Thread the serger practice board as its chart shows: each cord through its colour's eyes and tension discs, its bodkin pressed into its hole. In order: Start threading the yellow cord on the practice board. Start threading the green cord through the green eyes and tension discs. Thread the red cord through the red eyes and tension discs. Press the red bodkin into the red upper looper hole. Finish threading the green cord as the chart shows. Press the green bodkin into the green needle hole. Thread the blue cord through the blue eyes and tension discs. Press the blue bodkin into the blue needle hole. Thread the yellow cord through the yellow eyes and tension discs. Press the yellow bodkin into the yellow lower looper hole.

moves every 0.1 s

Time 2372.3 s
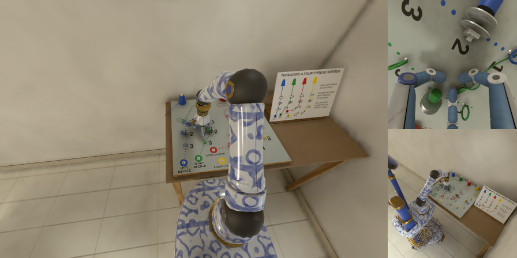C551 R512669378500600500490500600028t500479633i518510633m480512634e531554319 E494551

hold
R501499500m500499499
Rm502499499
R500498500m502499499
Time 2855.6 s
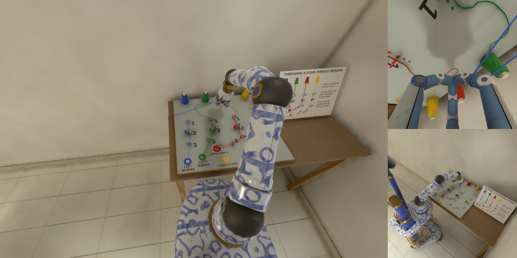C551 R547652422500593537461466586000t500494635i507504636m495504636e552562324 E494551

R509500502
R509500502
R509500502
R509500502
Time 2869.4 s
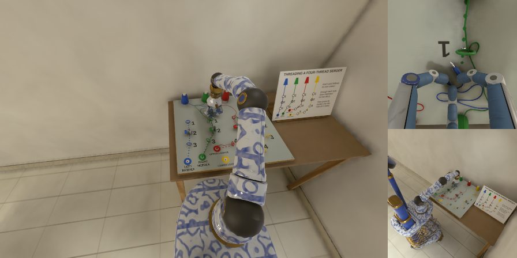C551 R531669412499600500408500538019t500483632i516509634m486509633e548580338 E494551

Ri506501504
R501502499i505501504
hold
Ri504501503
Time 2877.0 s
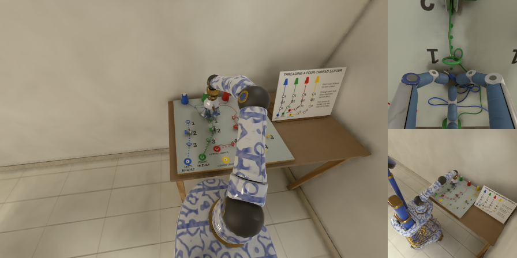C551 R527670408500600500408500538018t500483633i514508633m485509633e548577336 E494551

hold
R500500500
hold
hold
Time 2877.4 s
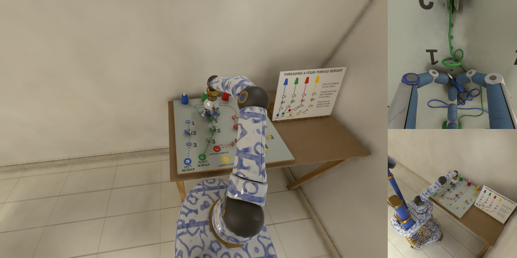C551 R526670408500600500408500538018t500483633i514508633m485509633e548577336 E494551

hold
hold
hold
hold
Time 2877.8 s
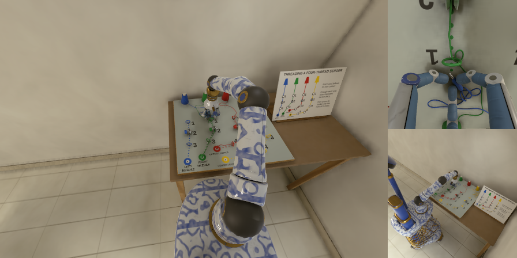C551 R526670408500600500407500538018t500483633i514508633m485509633e548577336 E494551

R500494500
R499489500
R497492503
R494498506
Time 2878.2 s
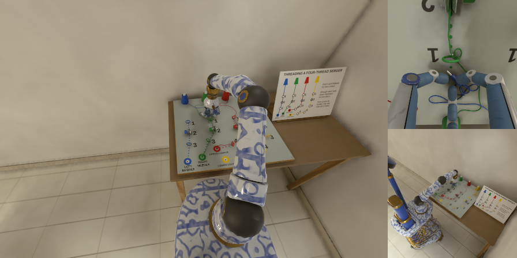C551 R526667409500600500407500538018t500483633i514508633m485509633e547576336 E494551

R496505505
R498510501
R500507500
hold
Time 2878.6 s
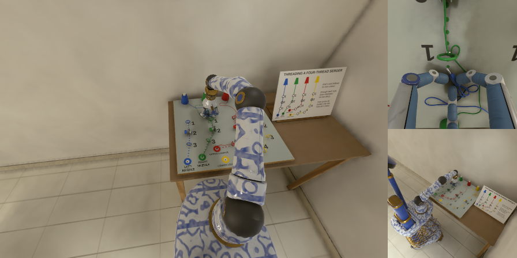C551 R525670410500600500407500538018t500483633i514508633m485509633e546579337 E494551

R500500500
hold
hold
hold
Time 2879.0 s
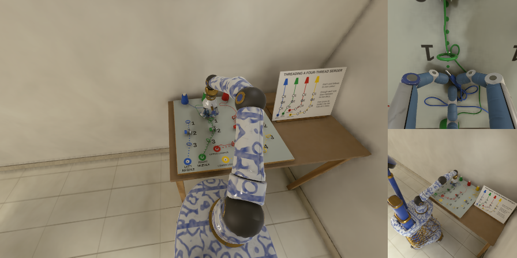C551 R525670410500600500407500538018t500483633i514508633m485509633e546579337 E494551

hold
hold
hold
R500494500
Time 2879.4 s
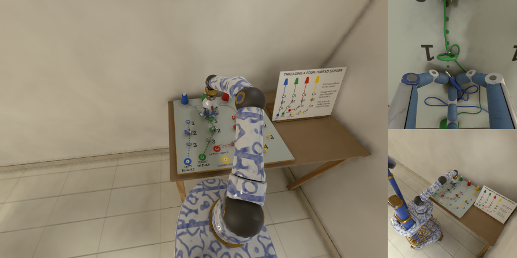C551 R525670410500600500407500538018t500483633i515509633m485509633e546579337 E494551

R500489500
R500491498
R500498497
R500506498
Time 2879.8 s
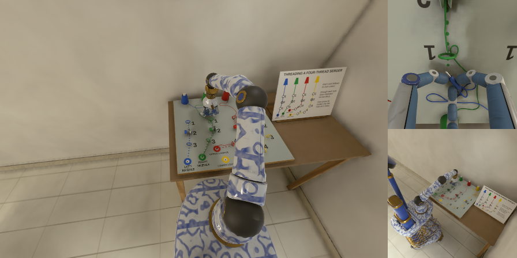C551 R525668409500600500408500538018t500483633i515509633m485509633e546577336 E494551

R500510499
R500508500
hold
hold
hold
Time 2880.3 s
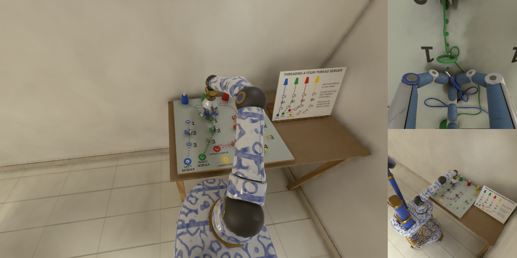C551 R525670409500600500407500538018t500483633i515509633m485509633e546578337 E494551

R500493500
R500489500
R498492502
R496498503
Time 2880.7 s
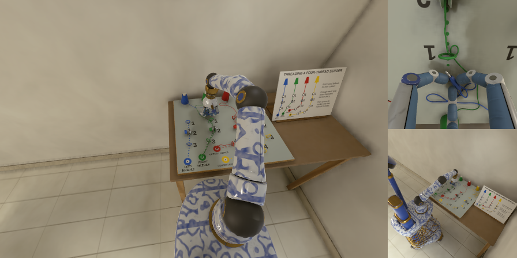C551 R524667410500600500408500538018t500483633i515509633m485509633e546577337 E494551

R497506502
R499510501
R500507500
R500502500
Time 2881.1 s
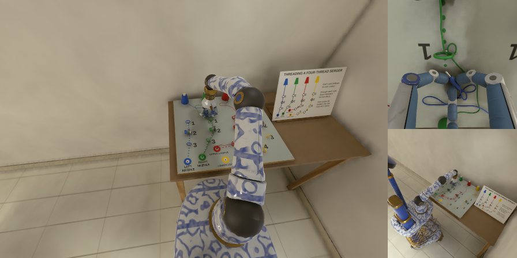C551 R523670410500600500407500538018t500483633i515509633m485509633e545579337 E494551

hold
hold
R500494500
R500489500
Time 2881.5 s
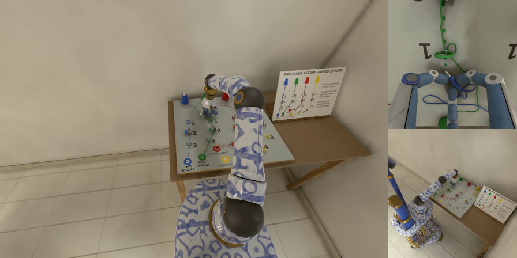C551 R523669410500600500407500538018t500483633i515509633m485509633e545579337 E494551

R498492502
R496498504
R496505503
R498510501
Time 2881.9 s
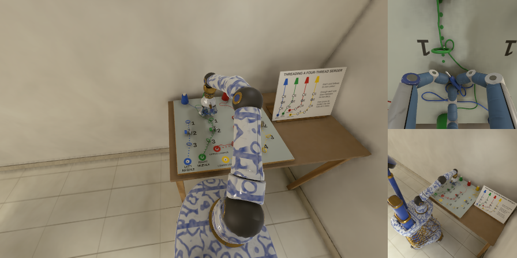C551 R522669412500600500407500538018t500483633i515509633m485509633e544579338 E494551

R500508500
hold
hold
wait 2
R500494500
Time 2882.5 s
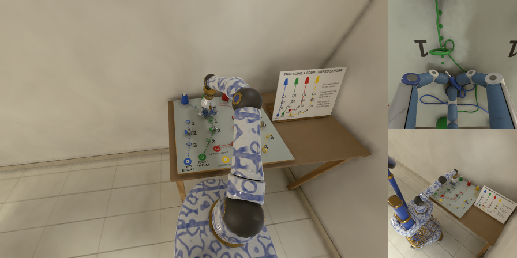C551 R522670412500600500407500538018t500483633i515509633m485509633e544580338 E494551

R500489500
R498491501
R495498503
R496506503
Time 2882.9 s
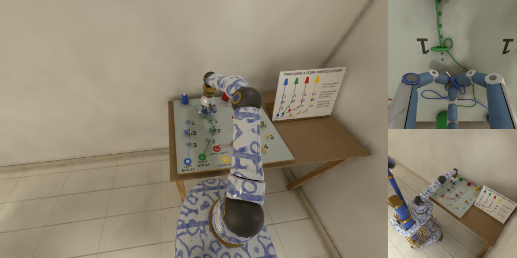C551 R521667412500600500407500538018t500483633i515509633m485509633e543580338 E494551

R499510501
R500507500
hold
hold
R501500500
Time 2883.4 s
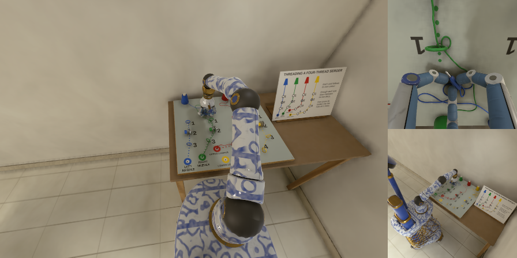C551 R521670412500600500407500538018t500483633i515509633m485509633e543581339 E494551

hold
R500500500
R500499500
R500494500
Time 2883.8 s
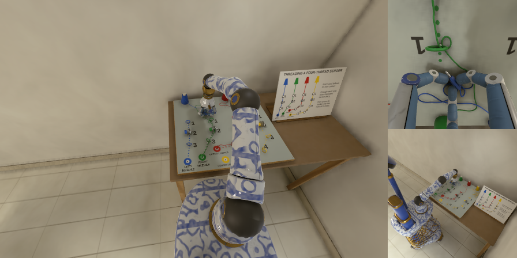C551 R521670412500600500407500538018t500483633i515509633m485509633e543581339 E494551

R500489500
R498492501
R496498503
R497506503
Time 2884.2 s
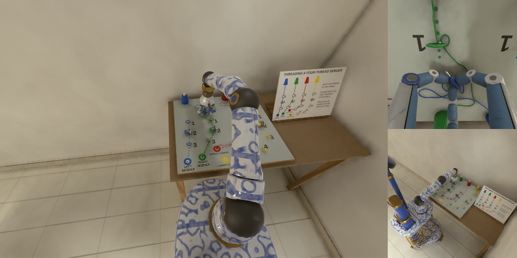C551 R520668413500600500408500538018t500483633i515509633m485509633e542581339 E494551

R499510501
hold
R500502499
hold
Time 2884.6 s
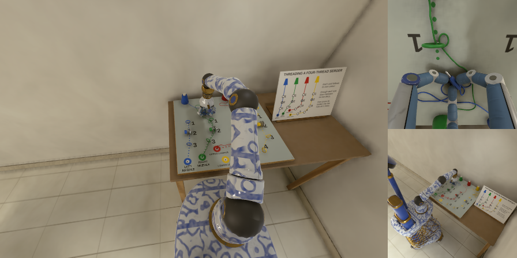C551 R520670413500600500407500538018t500483633i515509633m485509633e542582339 E494551

R500500500
hold
hold
R500494500
R500489500
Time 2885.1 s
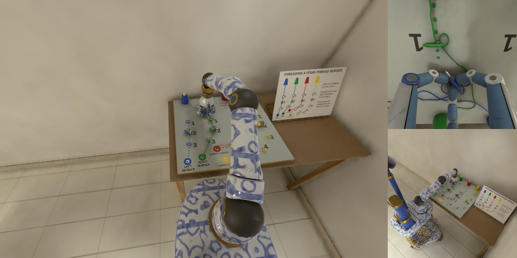C551 R520669413500600500407500538018t500483633i515509633m485509633e542582339 E494551

R498492502
R496498503
R497505502
R500510501
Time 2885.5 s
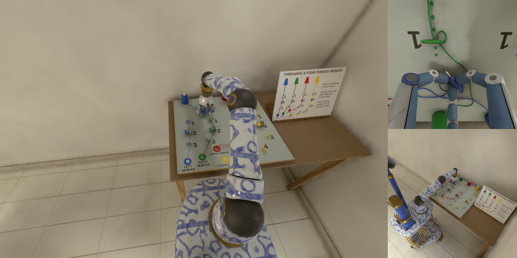C551 R519669414500600500407500538018t500483633i515509633m485509633e541582340 E494551

R500508500
hold
hold
hold
hold
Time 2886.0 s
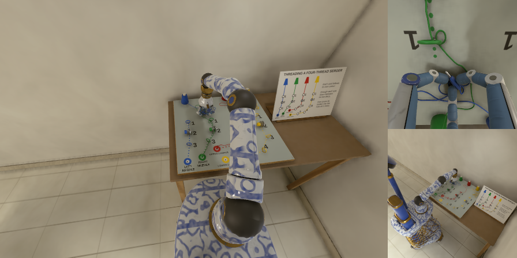C551 R519670414500600500407500538018t500483633i515509633m485509633e541583340 E494551

R500494500
R500489500
R498491502
R496498503
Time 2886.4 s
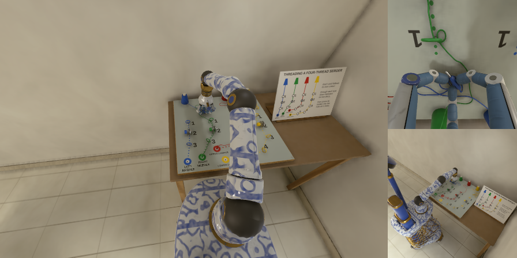C551 R518667415500600500408500538018t500483633i515509633m485509633e540582340 E494551

R497506502
R499510500
R500507500
R500503500
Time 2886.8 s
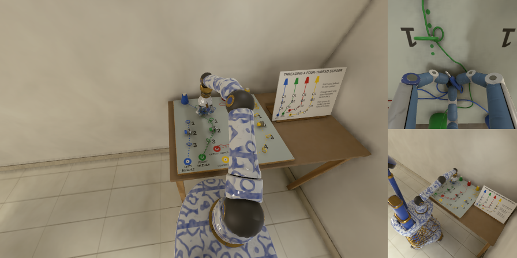C551 R518670415500600500407500538018t500483633i515509633m485509633e540584341 E494551

hold
hold
R500499500
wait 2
R500494500
R500489500
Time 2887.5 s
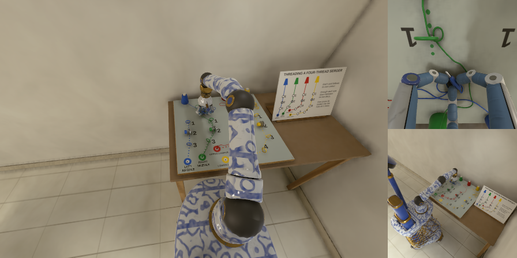C551 R518669415500600500407500538018t500483633i515509633m485509633e540584340 E494551

R498492501
R497498502
R497505502
R499510501
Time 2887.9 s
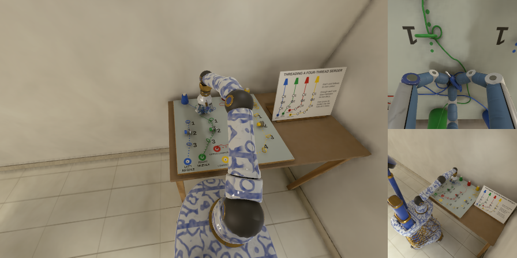C551 R517668416500600500407500538018t500483633i515509633m485509633e539584341 E494551

R500508500
hold
hold
hold
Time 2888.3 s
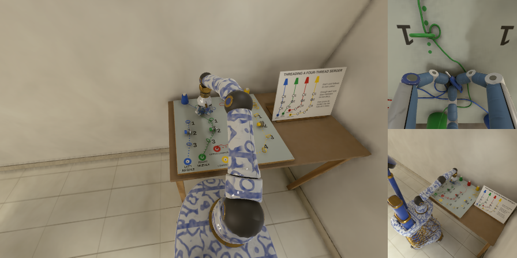C551 R517670416500600500407500538018t500483633i515509633m485509633e539585341 E494551

R500494500
R500489500
R498491502
R496498503
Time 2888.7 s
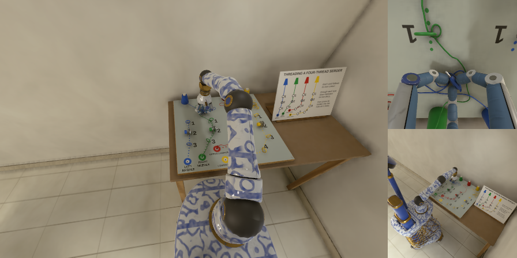C551 R516667417500600500408500538018t500483633i515509633m485509633e538584341 E494551

R497506502
R499510500
R500507500
hold
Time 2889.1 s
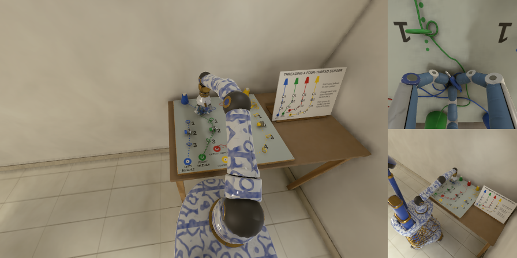C551 R516670417500600500407500538018t500483633i515509633m485509633e537586341 E494551

R500500500
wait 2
R500494500
R500489500
R498491501
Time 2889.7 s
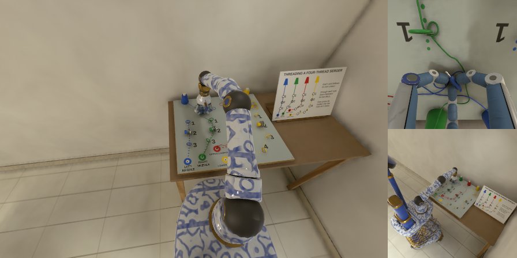C551 R516668417500600500407500538018t500483633i515509633m485509633e537585341 E494551

R497498503
R498506502
R500510501
R500508500
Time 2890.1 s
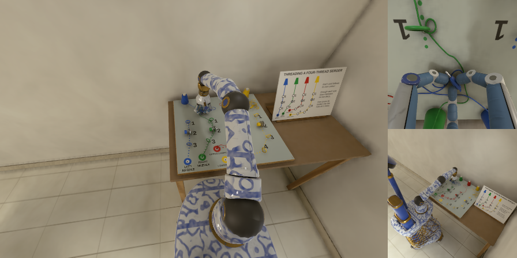C551 R515669418500600500407500538018t500483633i515509633m485509633e536587342 E494551

hold
hold
hold
R500494500
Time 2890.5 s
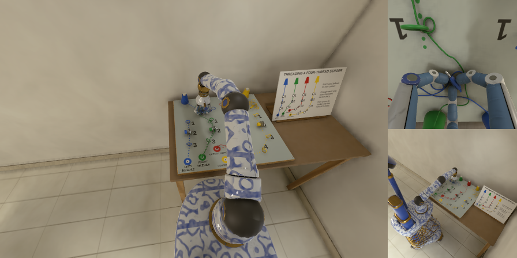C551 R515670418500600500407500538018t500483633i515509633m485509633e536587342 E494551

R500489500
R498491501
R497498502
R498506502
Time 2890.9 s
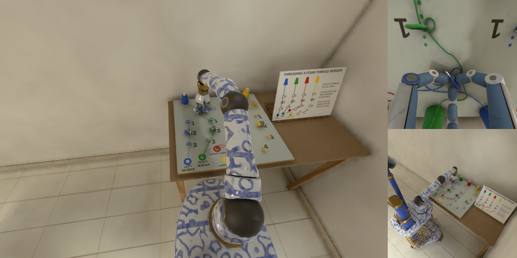C551 R514668418500600500407500538018t500483633i515509633m485509633e536587342 E494551

R499510501
R500507500
hold
R500500500
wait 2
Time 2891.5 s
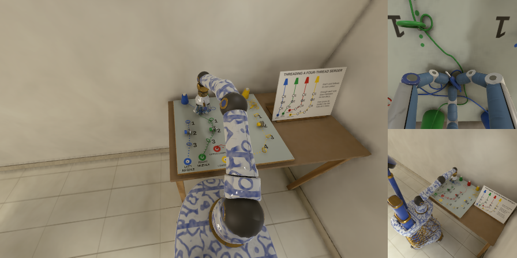C551 R514670418500600500407500538018t500483633i515509633m485509633e535589342 E494551

hold
R499498499
R498497497
R497498496
R496499495e504496498
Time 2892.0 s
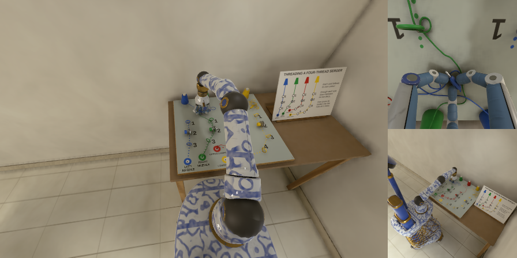C551 R513670417500600500407500538018t500483633i515509633m485509633e535587342 E494551

R495499494
R495499493
R494499493
R494499493
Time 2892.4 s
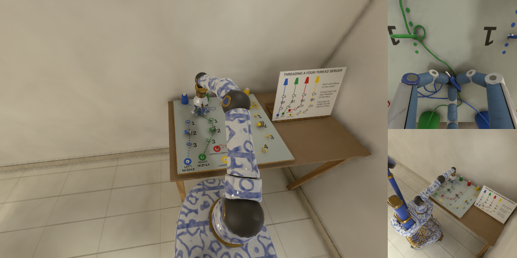C551 R511669415500600500407500538018t500483633i515509633m485509633e536584341 E494551

R495499493
R495499493
R494500493
R494500493
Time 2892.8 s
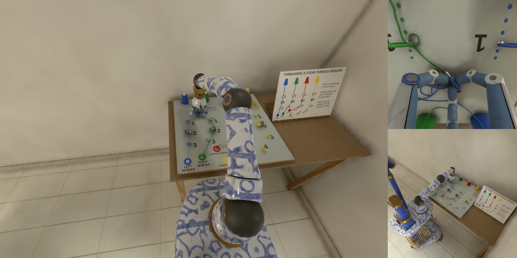C551 R508669412500600500408500538018t500483633i515509633m485509633e536581340 E494551

R494500493
R494500493
R495500494
R495501494
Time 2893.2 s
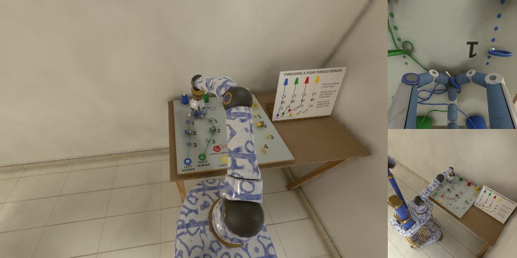C551 R506670409500600500408500538018t500483633i515509633m485509633e536579338 E494551

R496501495
R496501496
R497501497
R498501497
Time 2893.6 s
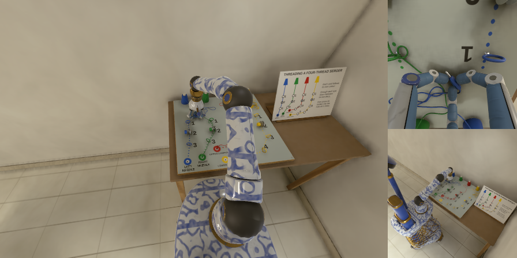C551 R504670407500600500408500538018t500483633i515509633m485509633e535578338 E494551

hold
hold
hold
R500501500
R500503500
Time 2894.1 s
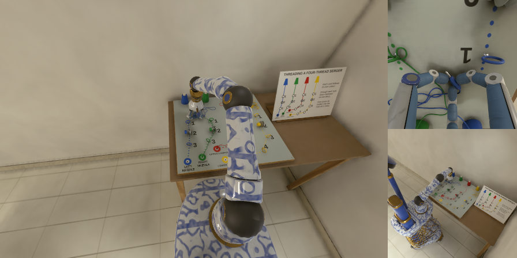C551 R504671406500600500407500538018t500483633i515509633m485509633e535578338 E494551

R500503500
R500502500
hold
hold
